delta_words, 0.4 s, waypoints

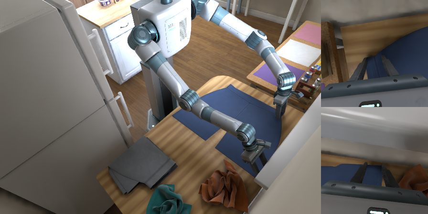R 392 1069 415, 39 83 -41, -73 0 -69, 55. L 606 1077 773, 14 98 -15, -72 0 -69, 55. Base. Camera 1882, -9 76 64, 99 12 0

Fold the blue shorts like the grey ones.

R right 2 down 17 near 2 tipaway 0 L down 12 tipaway 0 B500500500
